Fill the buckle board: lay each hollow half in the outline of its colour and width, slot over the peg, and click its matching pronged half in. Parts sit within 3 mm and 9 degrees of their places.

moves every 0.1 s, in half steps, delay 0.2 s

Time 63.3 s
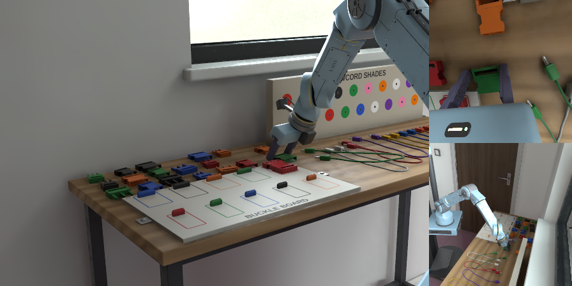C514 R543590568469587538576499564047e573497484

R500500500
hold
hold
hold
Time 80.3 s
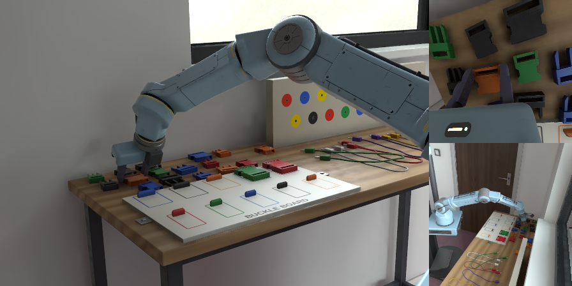C514 R455590534474586543584499554047e536516477

hold
hold
hold
R500482500
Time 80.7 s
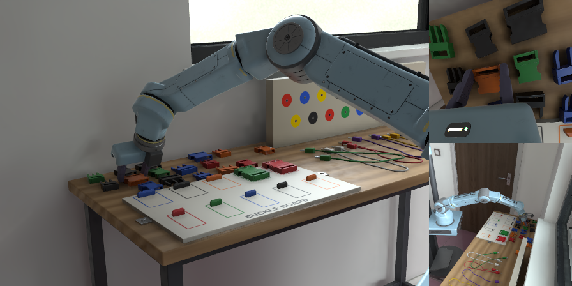C514 R455590534474586543584499554046e536516477

R504462499
R526454495
R553462489e551442504
R575470485
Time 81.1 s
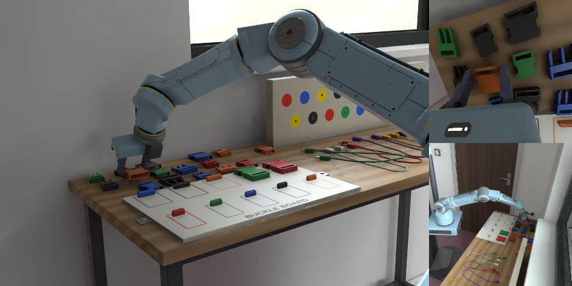C514 R457584533474586543584499554046e539511476

R584482482
R586492481
R591498482498500499500
R591502482
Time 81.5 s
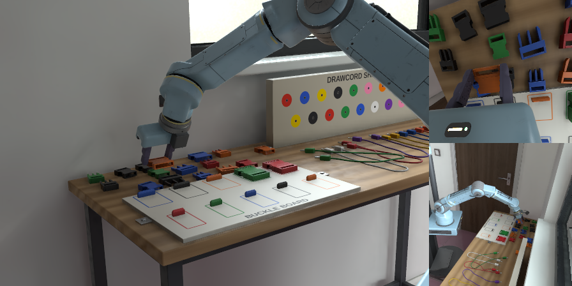C514 R474579530474586543584499554046e553497475

R591506482499498498500
R582510482
R572516483
R553516489
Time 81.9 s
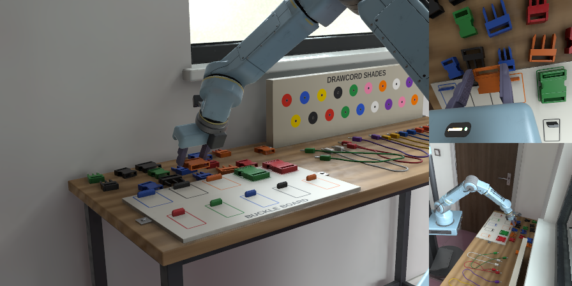C514 R493580526474587543584499555046e564486472

R531514493
R514510498
hold
hold
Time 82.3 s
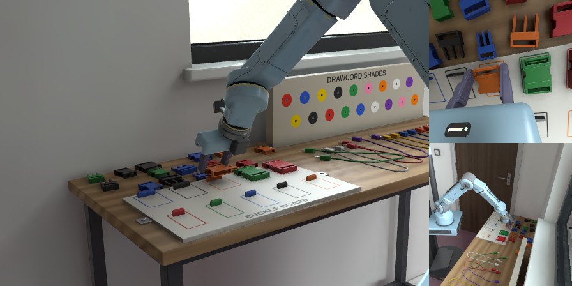C514 R501583524474587542584499554046e566483470

R499504502501498502500
R499510502
R499516502502500501500
R498518501
R499516498
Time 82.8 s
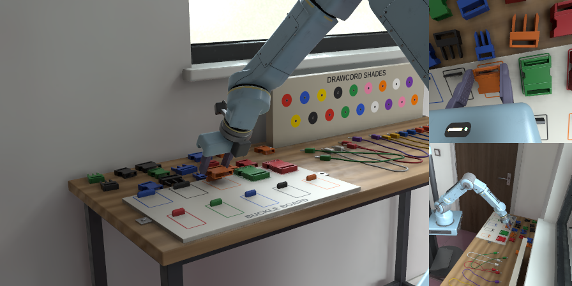C514 R501585524473586543583499555046e565484470

R501514502
R500508500
hold
hold
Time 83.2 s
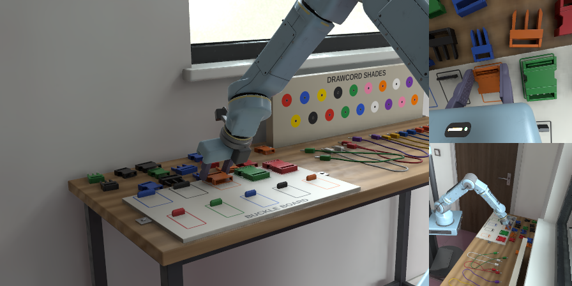C514 R501588524473586543584499555046e563485470

hold
R498502501500500500510
R498502501500500500508
hold
hold
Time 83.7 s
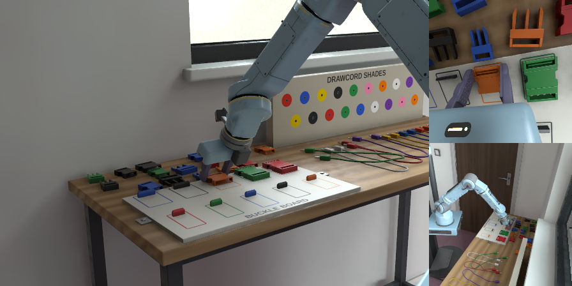C514 R501588524473586543584499555049e563485470

R502492499
R502478501
R511470518500502500500
R525470545498508501500
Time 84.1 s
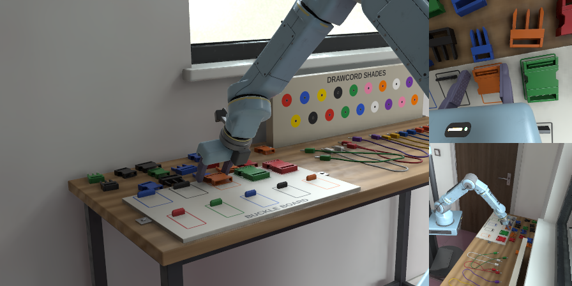C514 R501587524473586543584499555055e564484470

R537480562498516499500
R540494566498522499500
R533506555500522500500
R523514537500518500500
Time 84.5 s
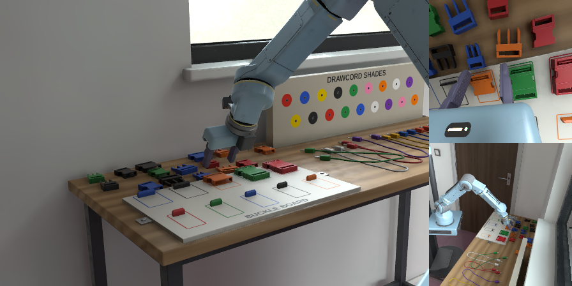C514 R507582534477587544588499548055e571486474

R509512516500510500500
R504506505
hold
R500500500
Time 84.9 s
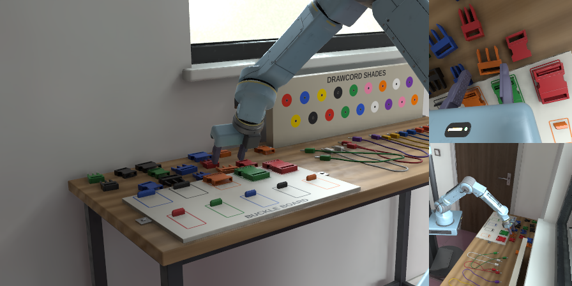C514 R511584541482587546593499538055e570488476

hold
R500506500
R500518500e498510509
R500526500
R501528502
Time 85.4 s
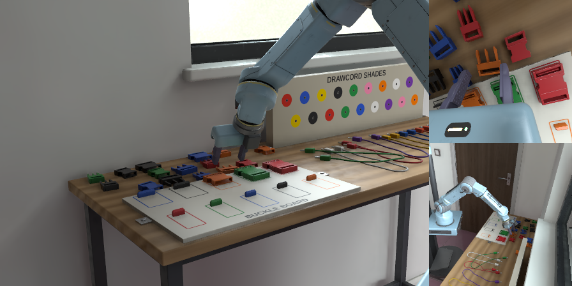C514 R511585541482587547593499538055e570489477

R498520499
R498512499
hold
hold
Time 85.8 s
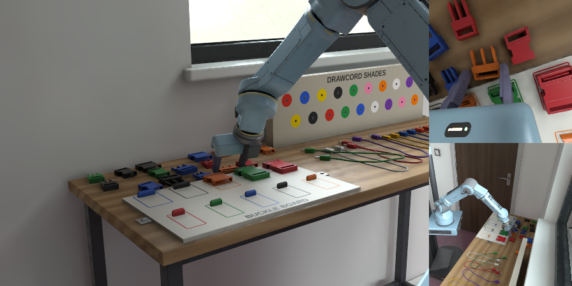C514 R511590541482587547593499538055e568491478

R500500500500500500482
hold
hold
hold
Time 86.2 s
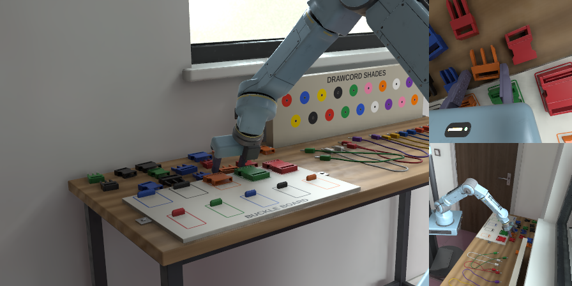C514 R511590541482587547593499538048e568491478

hold
hold
hold
hold
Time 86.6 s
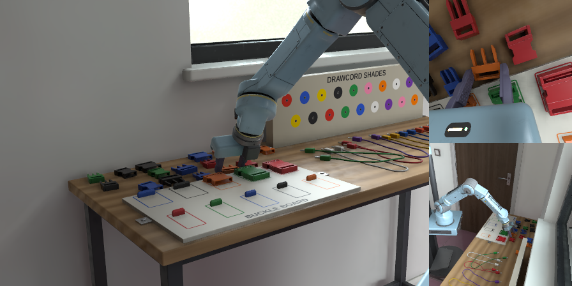C514 R511590541482587547593499538047e568491478

R499480498
R500462494
R502454464500498500500
R505462430499492498500
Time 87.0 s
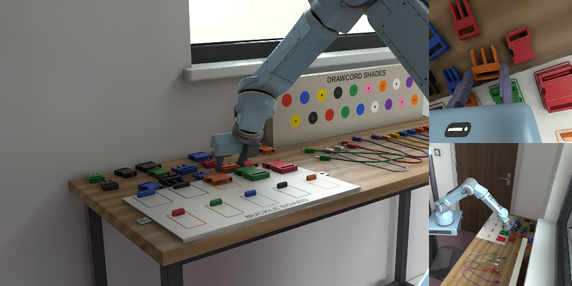C514 R511586540482587547593499538046e569489476

R505474403500488500500
R507492394500484500500
R506506398499482498500
R507514408498484499500e487472454
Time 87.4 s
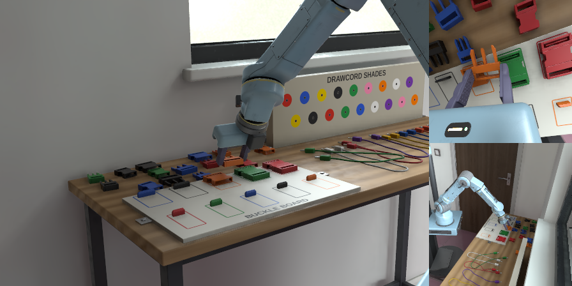C514 R512580521478586545589499546046e570477464

R505520432498488501500e490484472
R503518460500492500500
R502512485500496500500
R501504496
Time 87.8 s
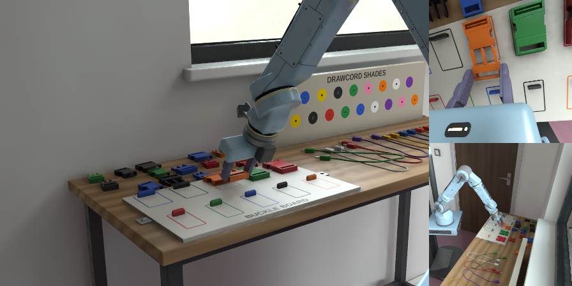C514 R513583507474587543584499554046e567473457

hold
R498500501
hold
R497508503
R495514506
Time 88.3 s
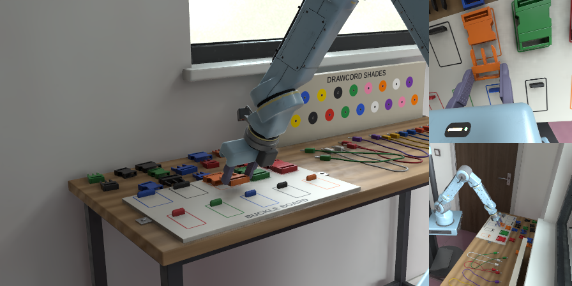C514 R513584506473587542584499555046e567473457

R497518505
R497516505
R494510508
R491504513
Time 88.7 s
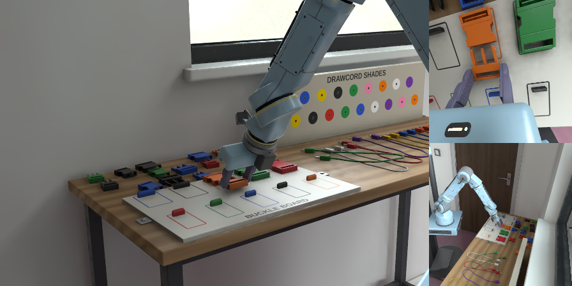C514 R512587507474587542584499554046e566476460

R489502518
R486502523
R486500523
R487500520
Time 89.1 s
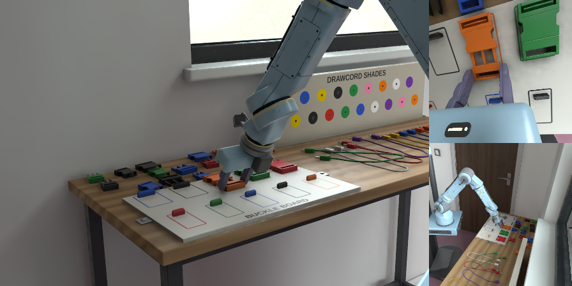C514 R510588510473587542584499555047e564478461

R490500515
R493500510
R494500508
hold
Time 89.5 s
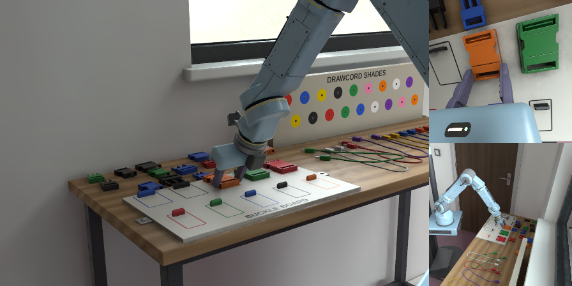C514 R508588514473587542584499555046e563479463

hold
R500500500
R505500494
R504500493
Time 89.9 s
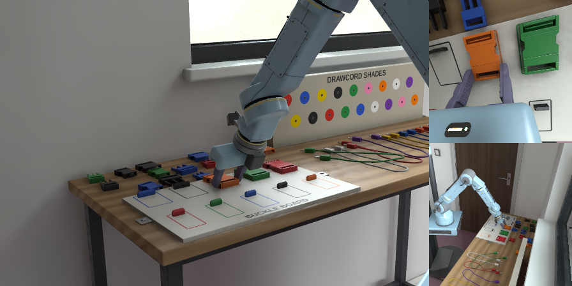C514 R508588514474587542584499555046e563479462

hold
hold
R499500498
R498500501500498500510
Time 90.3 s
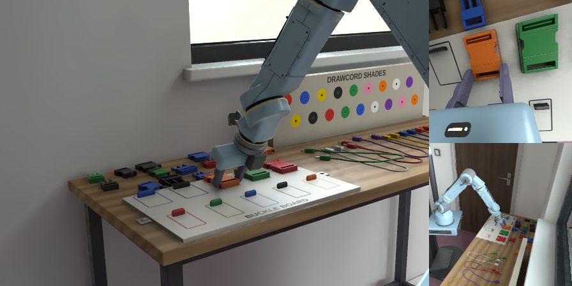C514 R508588513473586543584499554046e563478462

R498500501500500500508
R501500502500500500500
hold
R500498500
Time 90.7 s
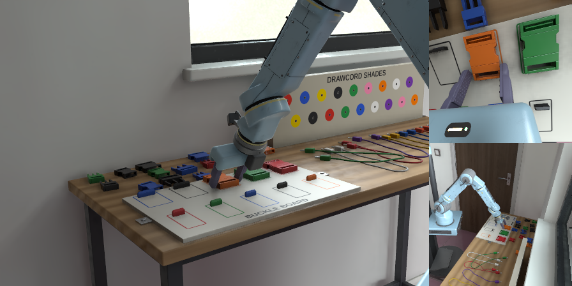C514 R508588513473586543584499555055e563479462

R500486500
R498472507
R475466528
R445470549502498501500
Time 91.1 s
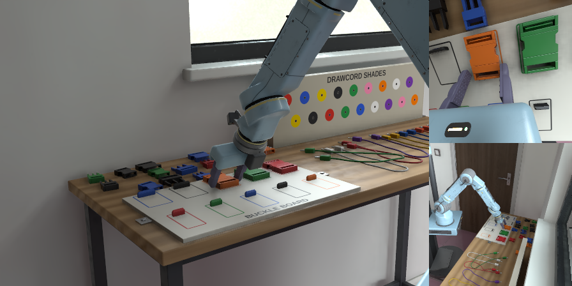C514 R508586514473586543584499555055e564477461

R427478563502496501500
R420484569502494501500
R417492574503494503500
R417498574503494503500e473574558
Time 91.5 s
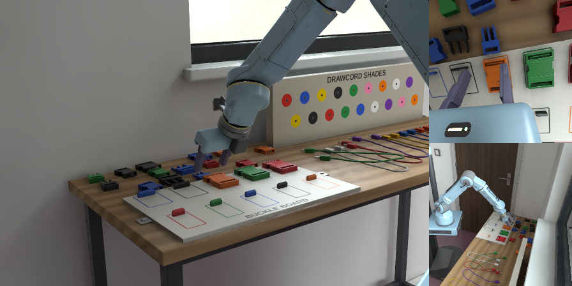C514 R496580525472586543583499556055e564486471

R415500573505494503500e468584555
R417506574504494501500
R420510569504494501500
R429516564505494503500
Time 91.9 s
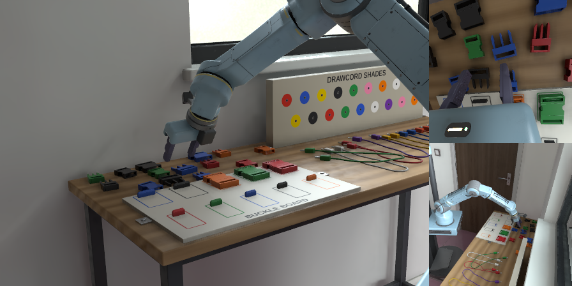C514 R478580541469585543580499560055e556503482

R449518546
R468516528
R485508513502498501500
hold
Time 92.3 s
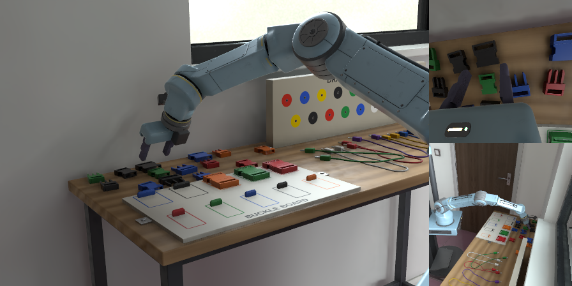C514 R465583552467584543578499562055e547519486

hold
hold
R499512498
R499524498
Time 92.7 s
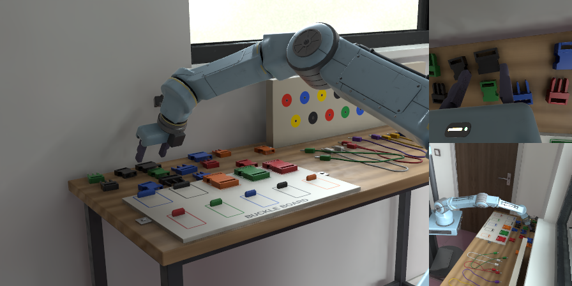C514 R463584553466583544578499563055e546520486

R499530498
R500526500
R498516499
hold
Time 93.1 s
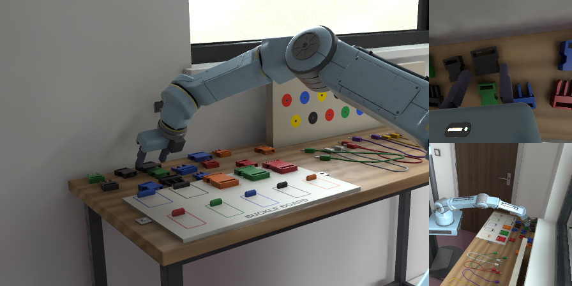C514 R464589553466583544578499563055e546522486

R498500499
R500500500500500500482
R500502500
hold
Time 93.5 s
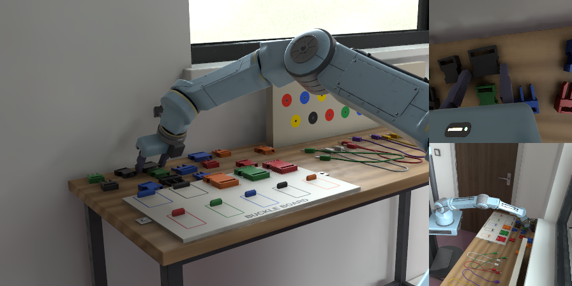C514 R463590552466583544578499563055e545523486

R500500500
hold
hold
hold
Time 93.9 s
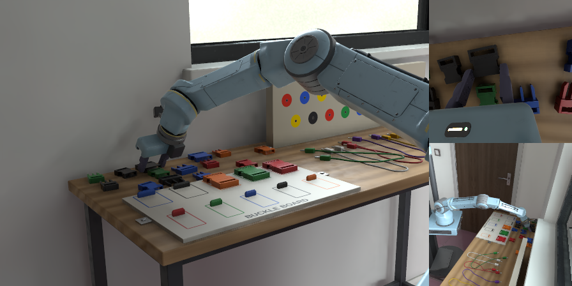C514 R463590552466583544578499563047e545523486

hold
R500480500
R503462495
R513454473
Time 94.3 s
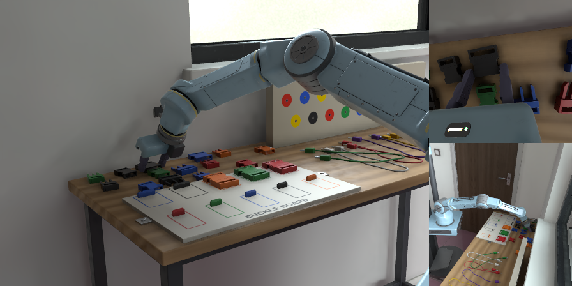C514 R463590552466583544578499563046e546522486

R528460446500502500500
R539470426500504500500
R546484416500506500500e533410461
R549494411499506498500
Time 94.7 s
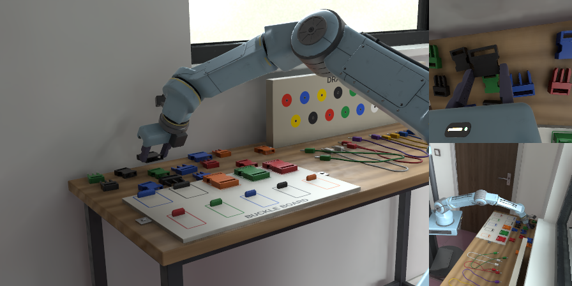C514 R467581545466583545579499562046e551506481

R549498411499506498500
R547502409500506500500
R547508411498506501500
R545512418
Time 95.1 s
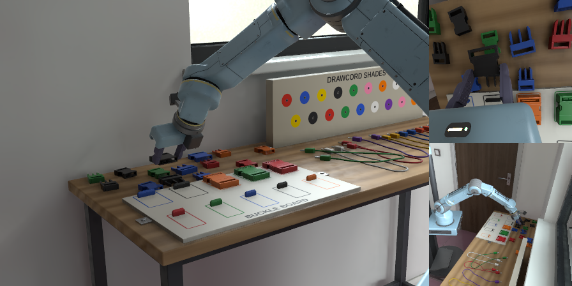C514 R478579526468583546581499558046e555489469

R540518428499504498500e497464453
R526518447499506498500
R514516469
R507510488
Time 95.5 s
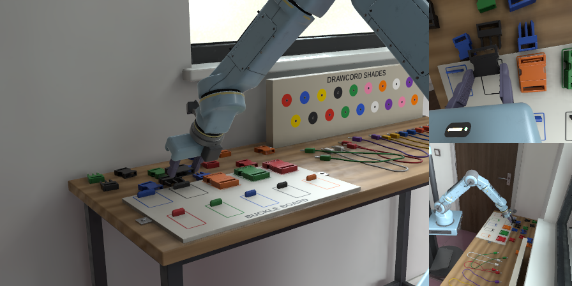C514 R487582509470583547583499556046e554481459

R503502495
hold
hold
R499504502501500502500
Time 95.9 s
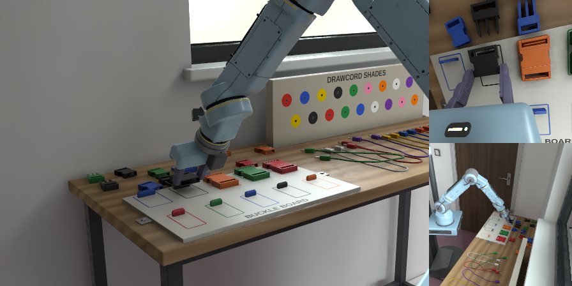C514 R488583506470583547584499555046e554480458

R499510502
R500514500
R500516500
R500516500
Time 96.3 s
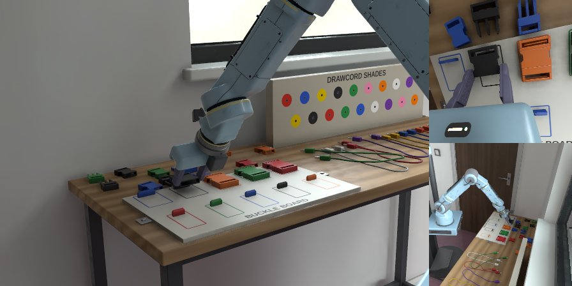C514 R488585506470583547584499555046e553481459

R500514500
R502508499
hold
R500502500
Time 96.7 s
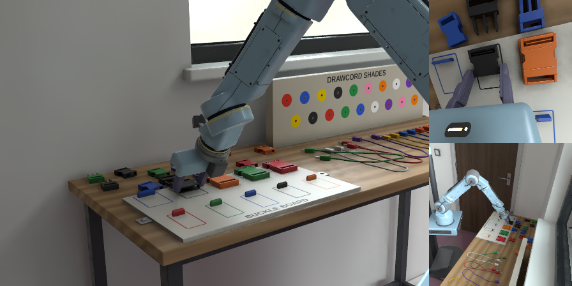C514 R488588506470583547584499555046e552483460

hold
R500502500500500500510
R500502500500500500508
hold
hold
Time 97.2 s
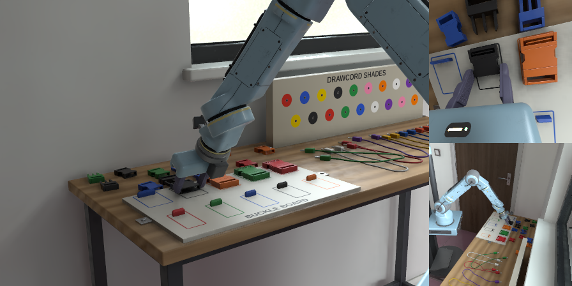C514 R488588506470583547584499555051e552483460

R498500501
R501488502
R502476506
R491468526
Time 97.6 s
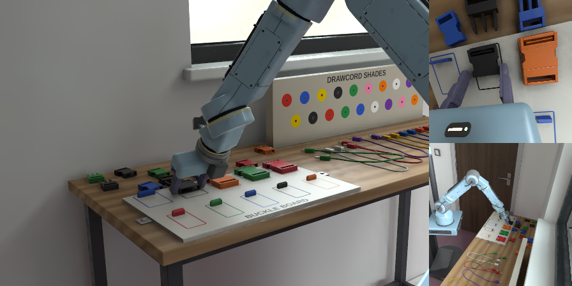C514 R488588506470583547584499555055e552482459

R476470547498502499500
R468480563495504497500
R466492570494504495500
R466504570494504495500
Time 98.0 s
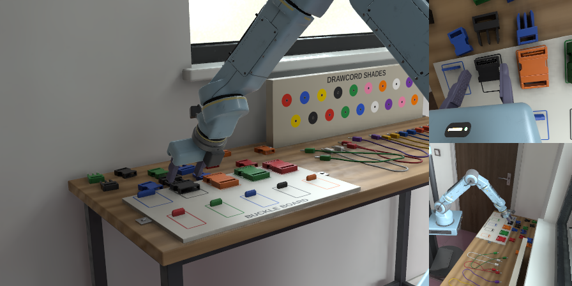C514 R485581513471583547584499554055e554484463

R468510561495504497500
R477512544498504499500
R489512526498502499500
R494508508
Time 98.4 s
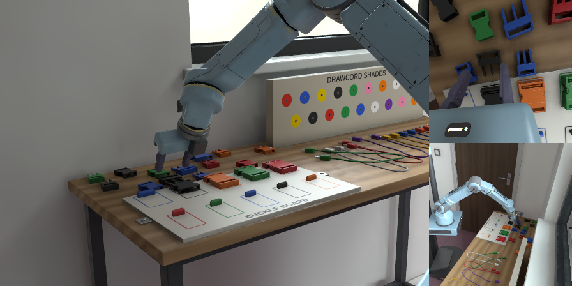C514 R478583527475586544586499551055e552495473

R499504502
hold
hold
R500510500
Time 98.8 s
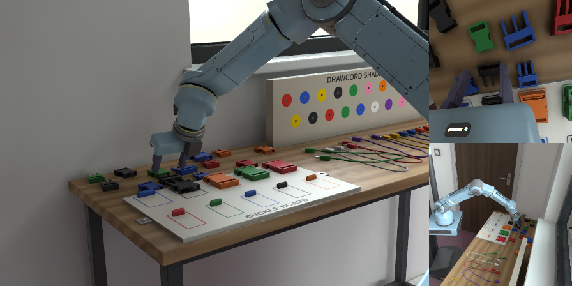C514 R477584529476587543586499550055e551497474

R500522500
R500528500
R500524500
R498516501
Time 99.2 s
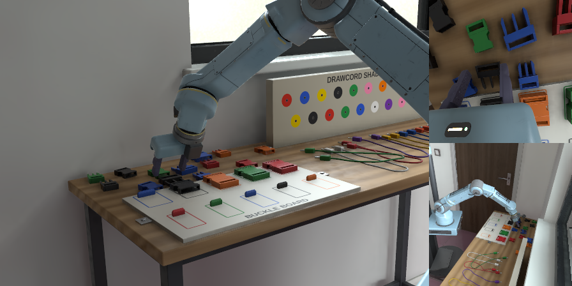C514 R477587529476587543586499550055e550498475

R498508499
R498502499
hold
R499500498500500500482
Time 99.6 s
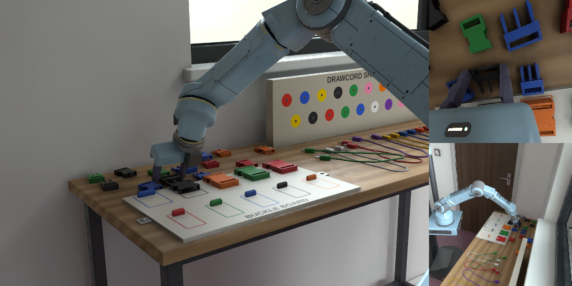C514 R477590529476587544586499550055e549499475

hold
hold
R498500501
hold
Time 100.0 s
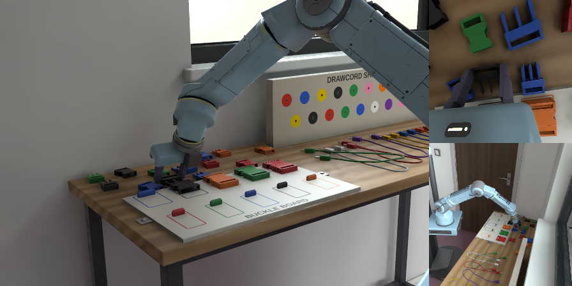C514 R477590529476587544586499550047e549499475

R500500500
hold
hold
hold
